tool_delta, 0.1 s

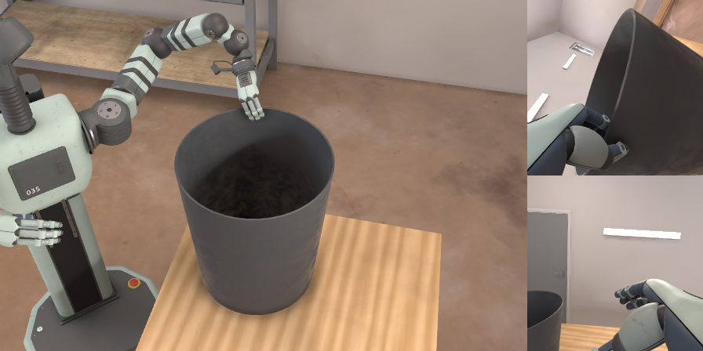R -428 909 746, 59 59 55, 79 -32 -52, 81, tips 13 -10 103, 18 89 104, 3 90 105, -11 90 102. L -35 1117 1295, 32 93 -19, -2 20 98, 1, tips 13 -36 103, 17 -50 105, 2 -50 106, -11 -52 102. Camera 1552, -1 72 69, 100 1 0

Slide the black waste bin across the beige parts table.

R499500500500500500500 L500497493500500500501t500499498i501498500m499499500r500499500
